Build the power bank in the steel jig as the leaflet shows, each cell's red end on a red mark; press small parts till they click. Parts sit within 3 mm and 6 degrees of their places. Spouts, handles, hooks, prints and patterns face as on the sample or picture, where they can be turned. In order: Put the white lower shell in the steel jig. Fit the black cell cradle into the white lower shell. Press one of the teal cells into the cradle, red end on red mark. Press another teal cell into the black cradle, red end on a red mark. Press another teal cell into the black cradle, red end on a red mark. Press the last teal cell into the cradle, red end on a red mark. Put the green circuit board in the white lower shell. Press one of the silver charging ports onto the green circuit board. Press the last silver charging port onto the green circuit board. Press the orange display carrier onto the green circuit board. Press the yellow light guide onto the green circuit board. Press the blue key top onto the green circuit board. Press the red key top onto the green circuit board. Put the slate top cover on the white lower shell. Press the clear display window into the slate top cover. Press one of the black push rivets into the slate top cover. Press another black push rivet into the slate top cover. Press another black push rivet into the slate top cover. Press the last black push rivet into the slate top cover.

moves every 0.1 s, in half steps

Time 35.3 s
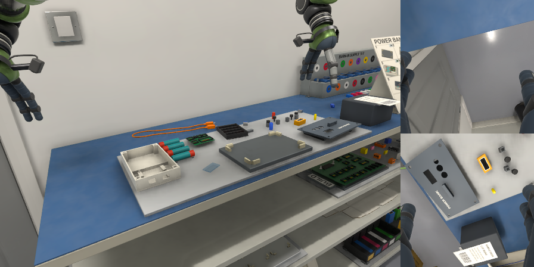C520 R588533443500600500486500599126t500425646i512574647m488574647e600446381 L399532372500600500514500401126t500575645i512426647m488426647e460458334

R503498497t500501500i500499500m500499500 L502498499t500499500i500501500m500501500
R502498501504498501500t500509500i500491500m500491500 L505498504502504501500t500495500i500505500m500505500
R502500509507494504500t500512500i500488500m500488500 L510500515503508503500i500505500m500505500
R500502521515488506500t500511500i500489500m500489500 L526506534507520506500t500497500i500501500m500501500
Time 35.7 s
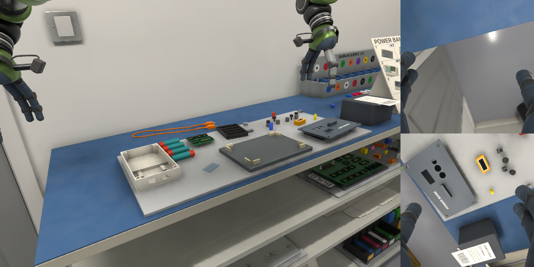C520 R587533444499600502484498599112t500435646i512563647m488563647e600447380 L399533374500600501512501401123t500571646i512431647m488431647e460458334

R500504535522480510500t500510499i500490499m500490499 L542512556509532507500t500489503i500508502m500508502
R503506542530472513500t500511500i500489500m500489500 L567516573510546507500t500498500i500501500m500501500
R505510543534462514500t500511500i500489500m500489500 L587520583510554507500t500490502i500509502m500509502
R504512537535456514500t500512500i500488500m500488500 L604524581510560507500t500483502i500514502m500514502
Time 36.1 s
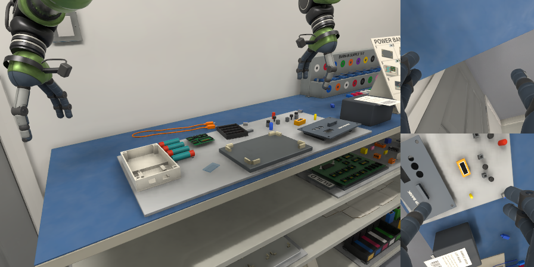C520 R587534452491598517469481593086t500448646i512551647m488551647e601450378 L409536386497600507486506401109t500563647i512436648m488436648e468462335

R506510529534454512500t500511500i500489500m500489500 L616526574509562507500t500504499i500498499m500498499
R507510519531452509500t500511500i500489500m500489500 L624526560507562506500i500493498m500493498
R510510509530452504500t500511500i500488500m500488500 L630524549505562504500t500513497
R513512499527450501500t500512500i500488500m500488500 L631526535503562503500
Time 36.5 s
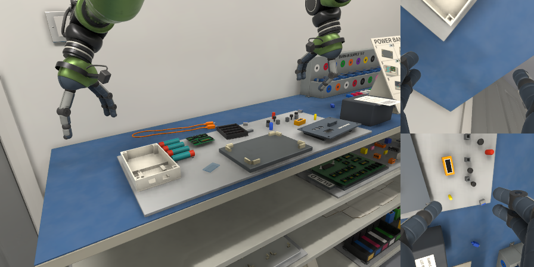C520 R588536456480593529447464577059t500461646i512537647m488537647e603457370 L429540396497599511453508412118t500568646i512433647m488433647e481468332

R515512492525450499500t500512500i500488500m500488500 L635526524501562502500
R517512484521450498500t500512500i500488500m500488500 L635526509499560502500
R519512478518450495500t500513500i500487500m500487500 L634526496497560503500
R521510471517450492500t500513500i500487500m500487500 L632526481495560503500
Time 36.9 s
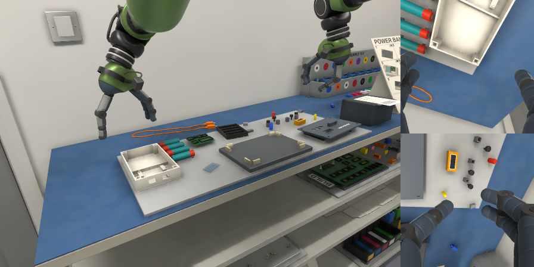C520 R590538453472590533428457554030t500476646i512523647m488523647e606463361 L451545398499599511426507434119t500569646i512433647m488433647e493473325

R522510465515448490500t500512500i500488500m500488500 L629528470493560502500
R527512456514448487500t500511496i500492497m500492497 L625528454491560502500
R529512450513448485500t500504499i500496499m500496499 L620528443491558502500
R530512444509450482500t500510496i500492497m500492497 L609526431489556501500
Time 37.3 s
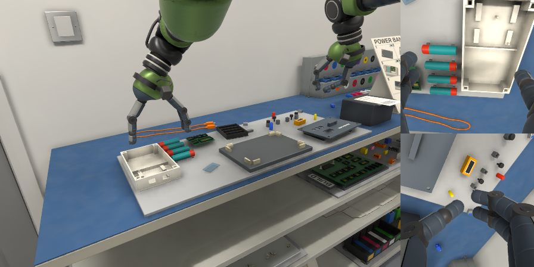C520 R594540447468590531412460527009t500487644i512513645m488513645e608469351 L472550391500600506408502462119t500569646i512432647m488432647e501476312

R532512438507450481500t500518492i500485495m500485495 L593524427489550501500
R536512433506450479500t500501500i500499500m500499500 L570518435491542502500
R539514428502450478500t500507497i500494498m500494498 L548514449493530502500
R543514421501452475500t500490505i500507503m500507503 L528508466496518501500
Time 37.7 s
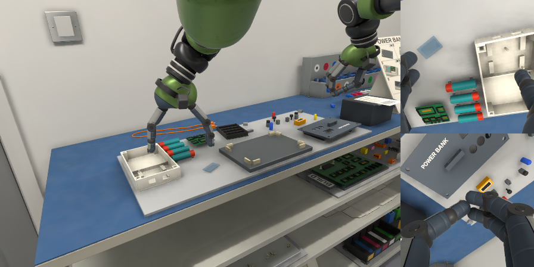C520 R600543436471592525405470499000t500496641i512506644m488506644e610474338 L483553381499600501401500484119t500569646i512432647m488432647e504478300

R545514415499452475500
R548514405497452474500t500491504
R550516398494452471500
R553516386490452470500
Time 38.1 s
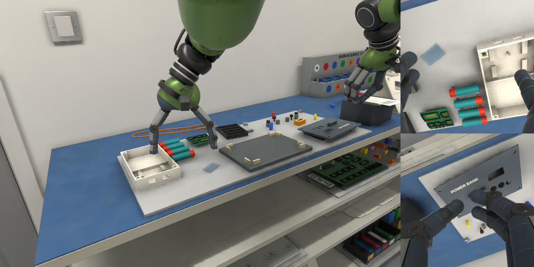C520 R608545420480597516405484473008t500487645i512512646m488512646e612477324 L484553380500600500401500486119t500569646i512432647m488432647e504478298

R556516377488454470500
R557514373485456471500
R554512376485460471500
R545510394486466475500
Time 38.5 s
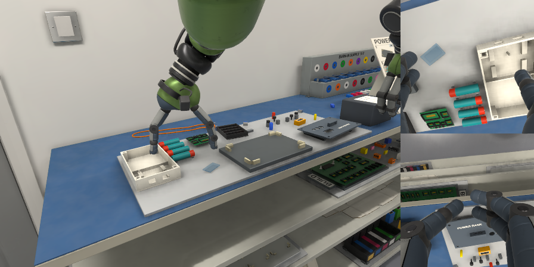C520 R618548400494600505413497451009t500487645i512512646m488512646e614478306 L484553380500600500401500486119t500569646i512432647m488432647e504478298

R531508419488476482500
R519504449493486490500
R510502474
hold
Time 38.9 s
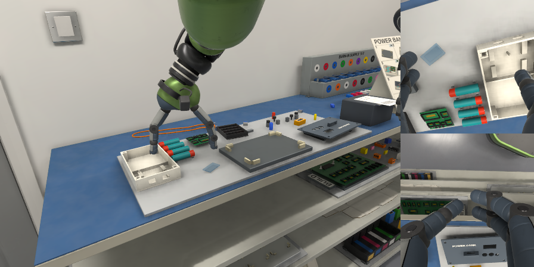C520 R621549392500600500417500444009t500487645i512512646m488512646e614477297 L484553380500600500401500486119t500569646i512432647m488432647e504478298

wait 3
R501498498
L501498496
R501498496
hold
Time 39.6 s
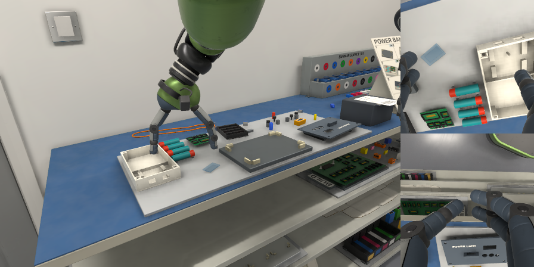C520 R621549391500600500417500444009t500487645i512512646m488512646e614477297 L484553380500600500401500486119t500569646i512432647m488432647e504478298

R499498496
hold
hold
hold
B501499502
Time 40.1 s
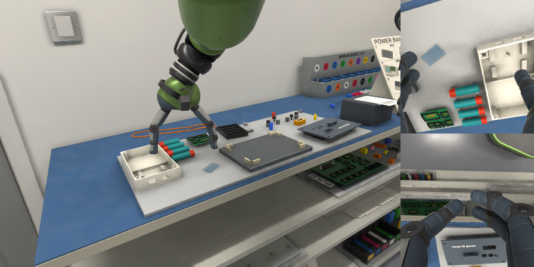C520 R621549391500600500417500444009t500487645i512512646m488512646e614477297 L484553380500600500401500486119t500569646i512432647m488432647e504478298

B507496511
B517491527
B528486545
B537481558
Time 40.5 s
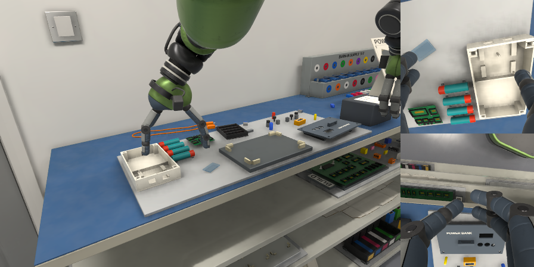C520 R616548400500600501421500439009t500487645i512512646m488512646e616477307 L480552379500600501402500479119t500569646i512432647m488432647e505478300

B543478566
B545478569
B542480565
B535483555
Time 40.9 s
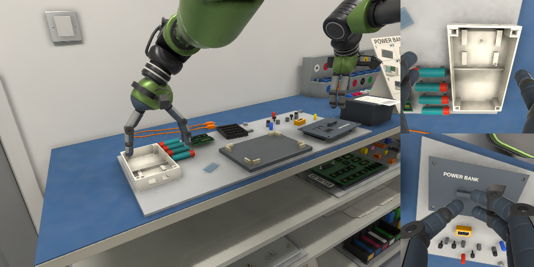C520 R596549432500600499436499424009t500487645i512512646m488512646e616477336 L468553384500600500409499459119t500569646i512432647m488432647e508478308

B525488540
B513494522
hold
hold
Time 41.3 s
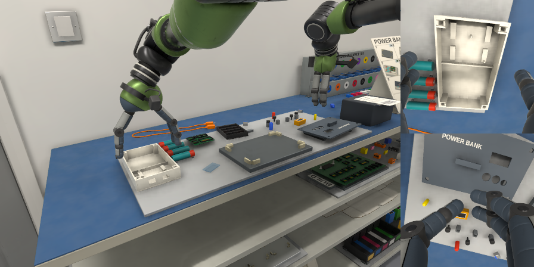C520 R589549438500600500440500420009t500487645i512512646m488512646e614477346 L464553382500600500411500454119t500569646i512432647m488432647e509478311

hold
hold
hold
hold
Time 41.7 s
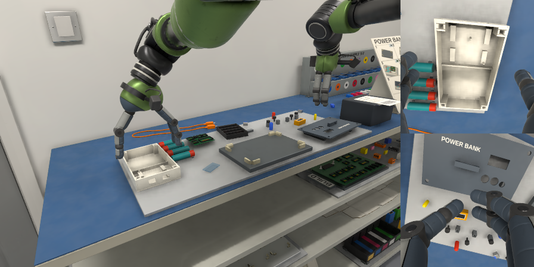C520 R590549438500600500440500420009t500487645i512512646m488512646e614477347 L464553382500600500411500454119t500569646i512432647m488432647e509478311

hold
hold
hold
hold
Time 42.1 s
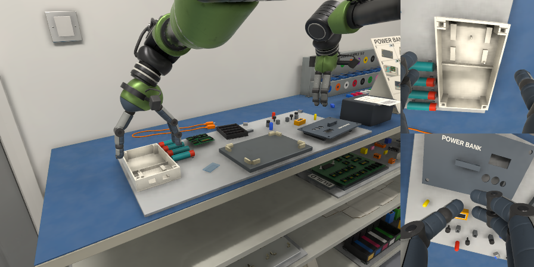C520 R590549438500600500440500420009t500487645i512512646m488512646e614477347 L464553382500600500411500454119t500569646i512432647m488432647e509478311

hold
hold
L500502500
L500508500
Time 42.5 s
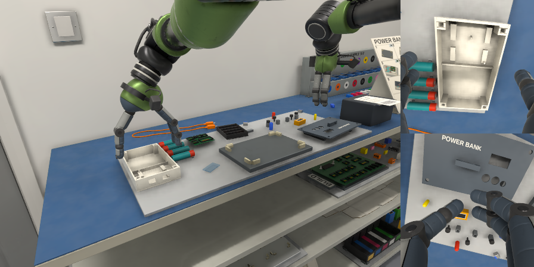C520 R589549438500600500440500420009t500487645i512512646m488512646e614477347 L464553382500600500411500454119t500569646i512432647m488432647e509478311

L498516499
L497526498
L496534499
L494542501
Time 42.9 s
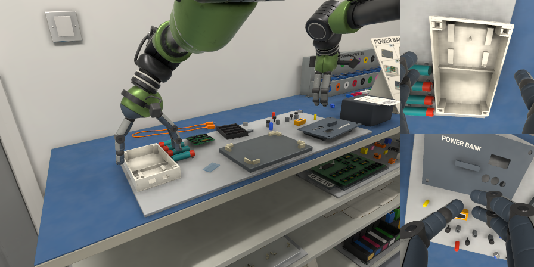C520 R590549438500600500440500420009t500487645i512512646m488512646e614477347 L464557382500600500411500454119t500569646i512432647m488432647e509478313

L496546502
L497544500
L498534499
L500520497
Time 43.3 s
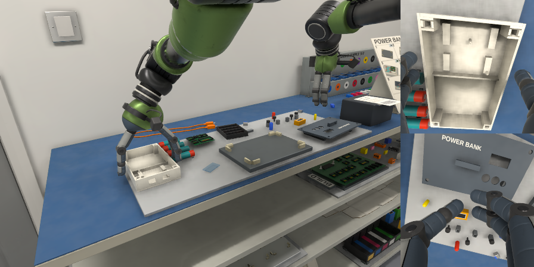C520 R589549438500600500440500420009t500487645i512512646m488512646e614477347 L463564383500600500411500454119t500569646i512432647m488432647e508478315

hold
hold
L501500498t500496500i500504500m500504500
Lt500495500
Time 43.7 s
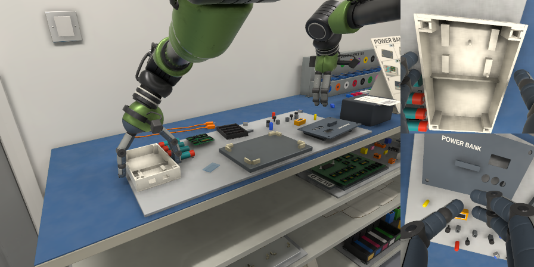C520 R590549438500600500440500420009t500487645i512512646m488512646e614477347 L463565383500600500411500454115t500567646i512435647m488435647e507478316

Li500504500m500504500
Lt500496500i500504500m500504500
Lt500496500i500504500m500504500
Lt500496500i500504500m500504500
Lt500496500i500504500m500504500
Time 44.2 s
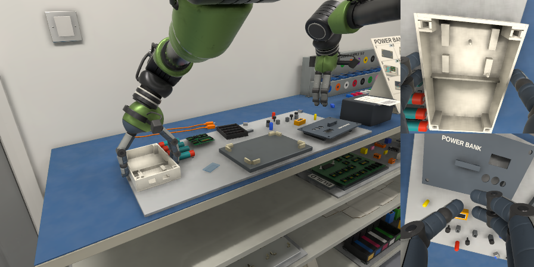C520 R589549438500600500440500420009t500487645i512512646m488512646e614477347 L463565383500600500411500454103t500560646i512440647m488440647e507478316

Lt500496500i500504500m500504500
Lt500499500i500499500m500499500
Lt500491501i500506501m500506501
Lt500482501i500513501m500513501
Lt500475500i500520501m500520501
hold
Lt500476500i500521501m500521501
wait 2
L501486498
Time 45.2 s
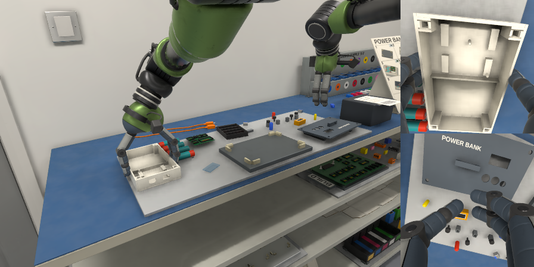C520 R589549438500600500440500420009t500487645i512512646m488512646e614477347 L463565383500600500411500454098t500557646i512442647m488442647e507478316

L501472498502500501500
L503454500503498502500
L507442500507496505500
L525444506509486504500
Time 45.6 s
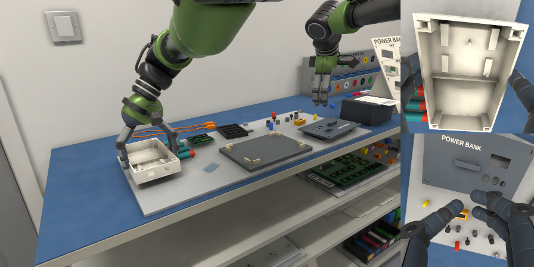C520 R589549438500600500440500420009t500487645i512512646m488512646e614477347 L463561383499600501411500454098t500557646i512442647m488442647e509478313

L551454511512474504500
L580472522513456502500
L606486530514442498500
L622494534516432494500
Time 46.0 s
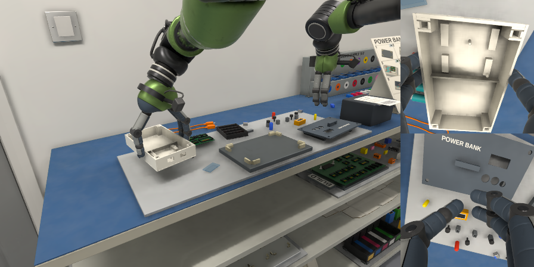C520 R589549438500600500440500420009t500487645i512512646m488512646e614477347 L471554385496600507420501440098t500557646i512442647m488442647e509478311

L630498535519428491500
L631498536519428487500
L631500536517428483500
L631500536512428479500
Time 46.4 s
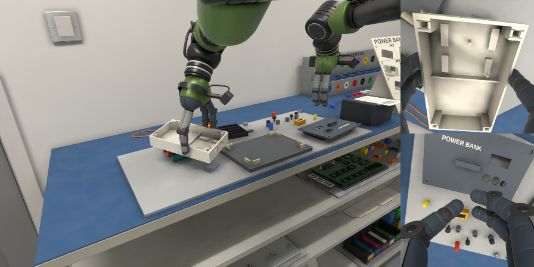C520 R589549438500600500440500420009t500487645i512512646m488512646e614477347 L495554393496598517454514412098t500557646i512442647m488442647e510478314

L631500536509428477500
L630498537502428477500
L632498538494428477500
L631498540488426479500
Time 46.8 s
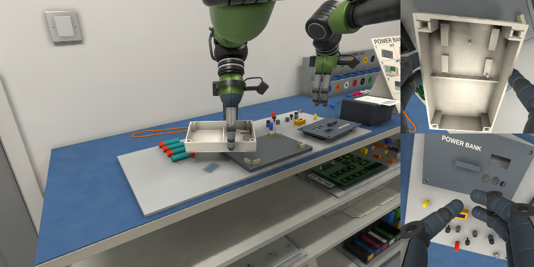C520 R590549438500600500440500420009t500487645i512512646m488512646e614477347 L513554398500598520489520403098t500557646i512442647m488442647e511477321

L631498540484428481500
L622504539479432488500
L610508535476440493500
L582516526477454498500
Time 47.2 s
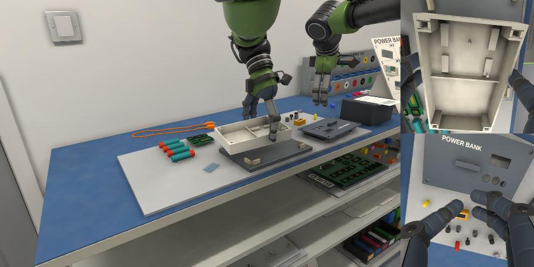C520 R590549438500600500440500420009t500487645i512512646m488512646e614477347 L536555405501600509533508406098t500557646i512442647m488442647e515474335

L553520515480470501500
L525518506487484501500
hold
L501502498
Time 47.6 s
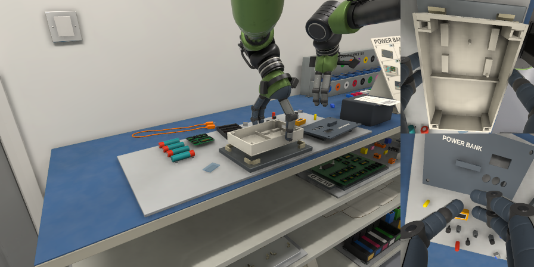C520 R590549438500600500440500420009t500487645i512512646m488512646e614477347 L543558407500600500546500411098t500557646i512442647m488442647e517471344

hold
hold
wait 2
L498500499
hold
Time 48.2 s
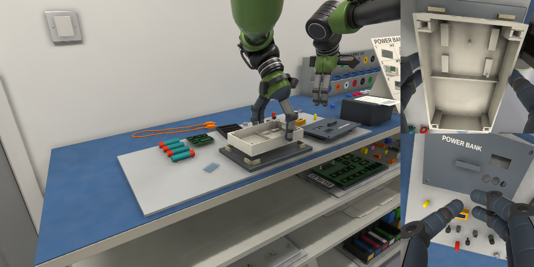C520 R590549438500600500440500420009t500487645i512512646m488512646e614477347 L543558407500600500546500411098t500557646i512442647m488442647e517471344

hold
L498498499
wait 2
L500500497
L501504496499500502500
L502506494
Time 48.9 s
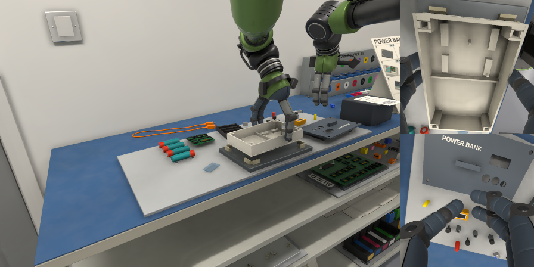C520 R590549438500600500440500420009t500487645i512512646m488512646e614477347 L543558407500600500546500411098t500557646i512442647m488442647e517471344

L501510496
L500510497
L500512497
L500510497
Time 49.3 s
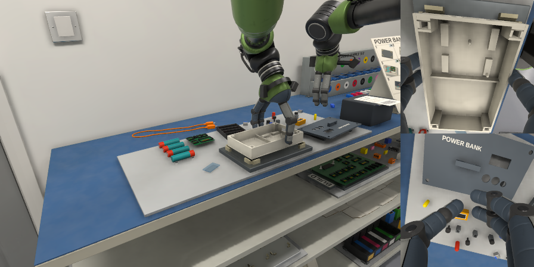C520 R590549438500600500440500420009t500487645i512512646m488512646e614477347 L543560407500600499546499411098t500557646i512442647m488442647e518471345

L500510497
L500510497
L500512497
hold
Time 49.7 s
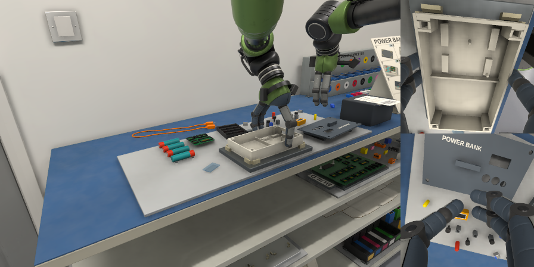C520 R590549438500600500440500420009t500487645i512512646m488512646e614477347 L543562407500600499546500411098t500557646i512442647m488442647e518470346

hold
L500502497
hold
L498502499499500502500
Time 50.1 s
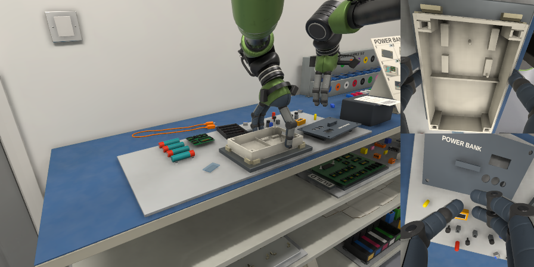C520 R590549438500600500440500420009t500487645i512512646m488512646e614477347 L543562407499600500546500411098t500557646i512442647m488442647e518470346

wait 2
L498500499500500500500t500482501i500516501m500516501
Lt500494501i500505501m500505501
L498498499t500501500i500499500m500499500
R497498498 L498496499t500502500i500498500m500498500
R487500498500494500500 L498484499t500502500i500496500m500496500
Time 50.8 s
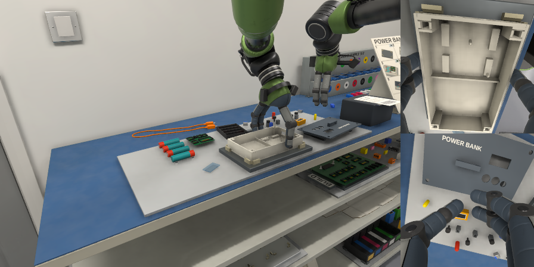C520 R590549438500600500440500420009t500487645i512512646m488512646e614477347 L543562407499600499546500411102t500560645i512440647m488440647e518470346

R470500498500488500500 L497470498t500503500i500496500m500496500
R440504502500476500500 L487458498500492500500i500498500m500498500
R410506503498466499500 L470456498500478500500
R386508506498456499500 L435468499500454500500t500502500
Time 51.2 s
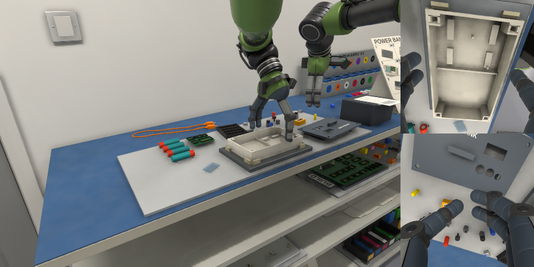C520 R584549438500600500446500416009t500487645i512512646m488512646e614477349 L542558407499600499548500412108t500562645i512437647m488437647e517471343

R371508507497452500500 L402482500500432500500t500495500i500504500m500503500
R366510506497450500500 L374494502502414501500t500487500i500511500m500511500
R363510507497448500500 L360498502502404501500i500511500m500511500
R365510505497448500500 L354500500502398501500t500488500i500511500m500511500
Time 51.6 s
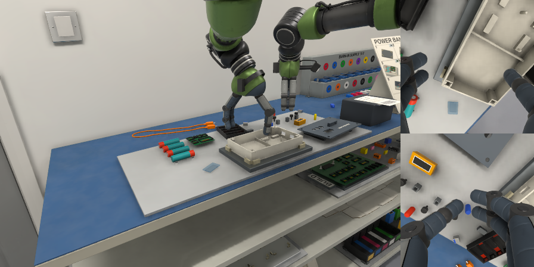C520 R561551440501600498474498403009t500487645i512512646m488512646e609478359 L523555408499600499581500442089t500553645i512446647m488446647e510474336

R363510507496448502500 L354500500502396501500t500495500i500504500m500504500
R366512506496448502500 L354500500502396501500t500496500i500505500m500504500
R368514508496450502500 L355500501502398501500i500505500m500504500
R371524507498450503500 L357510502502402501500i500504500m500504500
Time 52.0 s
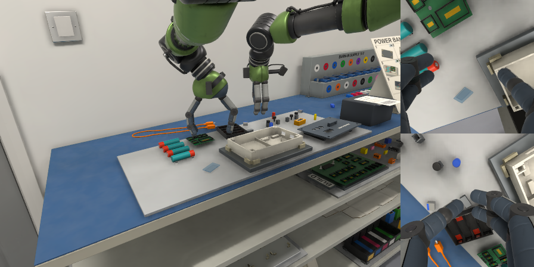C520 R538553442502600496504496400009t500487645i512512646m488512646e599477368 L499555408500600499600500497077t500547645i512453647m488452647e504476329

R381534507498454503500 L367522502500408503500t500496500m500502500
R404540504498464503500 L392530500500424503500t500491500i500506500m500506500
R433536502499474502500 L424532501500446503500t500501500i500501500m500501500
R463524501499486502500 L458522500502470504500
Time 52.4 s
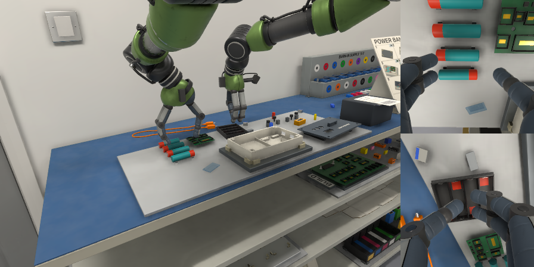C520 R521560443502600495526495404009t500487645i512512646m488512646e588474376 L480559409500600499591500542067t500541645i512457647m488456647e500476328

L484512499t500505500m500499500
hold
hold
L503498500500500500500
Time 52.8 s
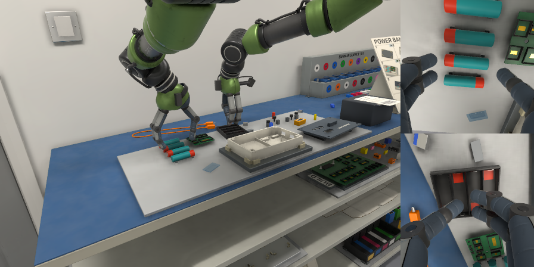C520 R519561443502600495529495404009t500487645i512512646m488512646e586474378 L477561409499600499588501547073t500546645i512456647m488455647e500476328

hold
hold
hold
hold
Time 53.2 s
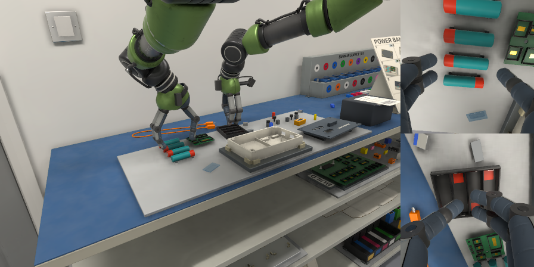C520 R519561443502600495529495404009t500487645i512512646m488512646e586474378 L477561409499600499588501547073t500546645i512456647m488455647e500475328

R503498500 L503498500
hold
hold
R503508500
R502516501
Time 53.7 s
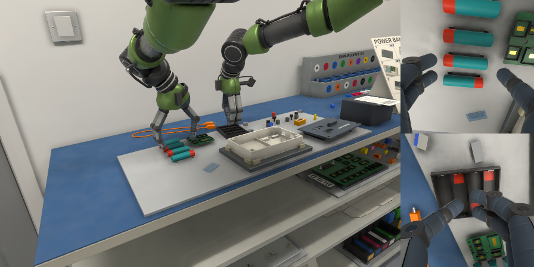C520 R519561443502600495529495404009t500487645i512512646m488512646e586474378 L477561409499600499588501547073t500546645i512456647m488455647e500475329

R502526501
R502530501
R502532497
R502528497
